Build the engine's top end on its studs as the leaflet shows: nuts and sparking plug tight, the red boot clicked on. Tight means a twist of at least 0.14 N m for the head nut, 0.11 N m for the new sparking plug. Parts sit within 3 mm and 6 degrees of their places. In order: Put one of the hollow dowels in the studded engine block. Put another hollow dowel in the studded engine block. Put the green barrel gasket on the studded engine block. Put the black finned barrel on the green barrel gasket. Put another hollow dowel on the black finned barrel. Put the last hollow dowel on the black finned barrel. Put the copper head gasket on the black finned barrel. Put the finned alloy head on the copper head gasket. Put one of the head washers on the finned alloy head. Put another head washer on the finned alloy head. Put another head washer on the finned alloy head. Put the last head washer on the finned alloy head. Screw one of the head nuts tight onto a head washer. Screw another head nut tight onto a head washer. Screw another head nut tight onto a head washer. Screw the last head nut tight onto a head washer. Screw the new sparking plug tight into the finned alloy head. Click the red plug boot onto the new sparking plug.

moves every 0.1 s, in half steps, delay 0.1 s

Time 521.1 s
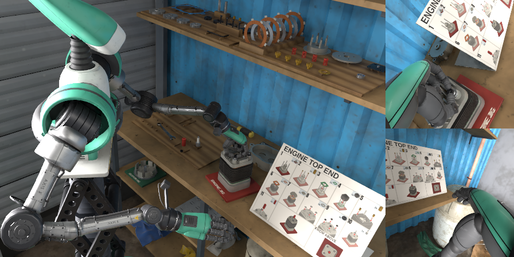C532 R524720456547581536588460474096t515479618i521615619m504616620r488616616l472611597e402681413 L551718548502600497400502502002t518466606i519443608m507455564r490458557l478458552e455687595

hold
L500500500
hold
hold
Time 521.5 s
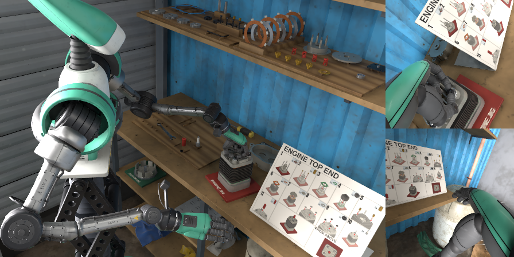C532 R524720456547581536588460474096t515479618i521615619m504616620r488616616l472611597e402681413 L551718548502600497400502502003t518467607i519443608m507455564r490458557l478458552e455688595

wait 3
Lt500498499i500503498
Lt500499499i500501499
Lt500501500i500499500
Li500499500
L501500502t500503500i500498500
Lt500503500i500498500
Lt500504500i500497500
